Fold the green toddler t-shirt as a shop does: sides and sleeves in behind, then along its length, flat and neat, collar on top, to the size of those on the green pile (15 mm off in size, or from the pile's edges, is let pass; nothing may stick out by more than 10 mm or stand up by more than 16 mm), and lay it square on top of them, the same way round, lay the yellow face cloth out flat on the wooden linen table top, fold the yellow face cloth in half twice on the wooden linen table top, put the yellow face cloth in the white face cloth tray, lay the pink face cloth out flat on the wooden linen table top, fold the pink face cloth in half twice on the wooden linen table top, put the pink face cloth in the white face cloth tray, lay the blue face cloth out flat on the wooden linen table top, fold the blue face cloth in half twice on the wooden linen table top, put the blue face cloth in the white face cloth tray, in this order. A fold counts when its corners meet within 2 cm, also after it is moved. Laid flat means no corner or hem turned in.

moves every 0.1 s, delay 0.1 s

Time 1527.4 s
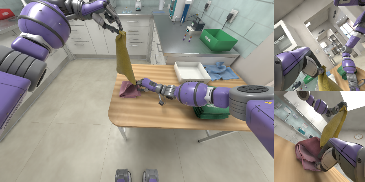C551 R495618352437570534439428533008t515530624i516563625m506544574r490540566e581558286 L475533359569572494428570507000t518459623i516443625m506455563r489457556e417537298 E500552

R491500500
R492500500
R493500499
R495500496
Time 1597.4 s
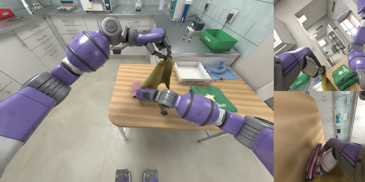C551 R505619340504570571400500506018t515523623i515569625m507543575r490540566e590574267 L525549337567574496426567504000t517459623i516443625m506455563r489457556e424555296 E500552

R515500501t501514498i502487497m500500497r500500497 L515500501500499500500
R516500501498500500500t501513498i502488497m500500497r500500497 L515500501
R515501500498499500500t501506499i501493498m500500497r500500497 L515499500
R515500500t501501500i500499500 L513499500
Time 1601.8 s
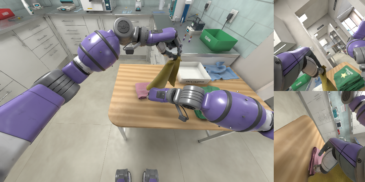C551 R520606323509583554402497521020t515522624i515572625m507543574r490540566e605561259 L534549338567574497426567503000t517459623i516443625m506455563r489457556e431554298 E500552

R514494490494510505500
R515493490493511505500
R516493491492511506500
R517494493492512506500
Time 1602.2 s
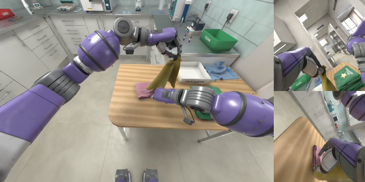C551 R525603319510588546406493534020t515522624i515572625m507543574r490540566e608558254 L534549338567574497426567503000t517459623i516443625m506455563r489457556e431554298 E500552

R518495494493512506500t500499500i500501500
R519495495493512508500
R520495497494511510500
R520496498496511511500
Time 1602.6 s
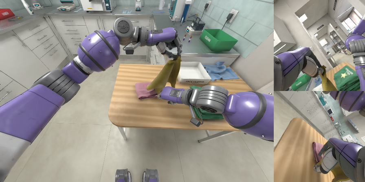C551 R533601316506594533416487552022t515521624i515573625m507543574r490540566e614550247 L534549338567574497426567502000t517459623i516443625m506455563r489457556e431554298 E500552

R520497499497511511500t500499500i500501500
R521497500497511511500
R520497501497510510500t500499500
R519498502497509510500
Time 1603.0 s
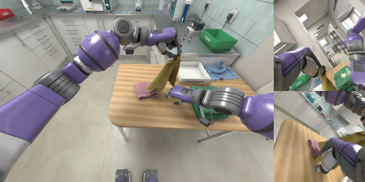C551 R540600315498596529426479564022t515521624i515573626m507543574r490540566e617544241 L534549338567574497426567503000t517459623i516443625m506455563r489457556e431554298 E500552

R517499502497508510500t500499500
R516499503497508509500
R515499504498508508500
R513499504498507507500
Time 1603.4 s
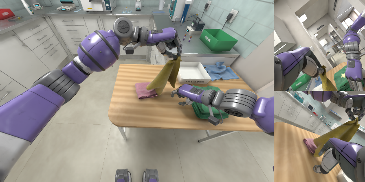C551 R547599316488596526438472573023t515520624i515574626m507543574r490540566e619537236 L534549338567574497426567503000t517459623i516443625m506455563r489457556e431554298 E500552

R510500503498505505500
R506500502499503503500
hold
hold
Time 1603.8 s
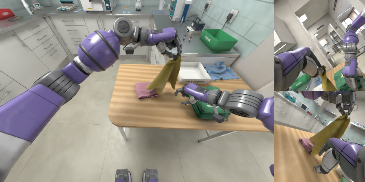C551 R551599317482595525446470578024t515520624i515574626m507543574r490540566e620534234 L534549338567574497426567502000t517459623i516443625m506455563r489457556e431554298 E500552

hold
R500499500501498497500
R500497500503497495500
R499496500504496494500
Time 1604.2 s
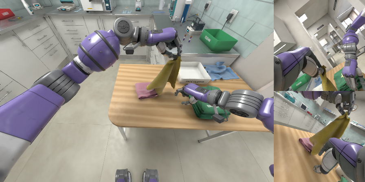C551 R551599317484595526444470577024t515520624i515574626m507543574r490540566e620534234 L534549338567574497426567503000t517459623i516443625m506455563r489457556e431554298 E500552

R499496501504495493500t501501500
R498495501504494492500
R499495501505494491500t500501500i500499500
R499495502505494490500
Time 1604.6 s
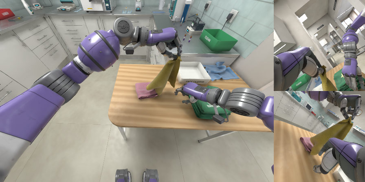C551 R551597318491595530437471572023t515520624i515574626m507543574r490540566e620534235 L534549338567574497426567503000t517459623i516443625m506455563r489457556e431554298 E500552

R499496502506493489500
R498496503506492489500
R499497504506492488500
R499497504506493488500t500504499i500495499m500500499r500500499
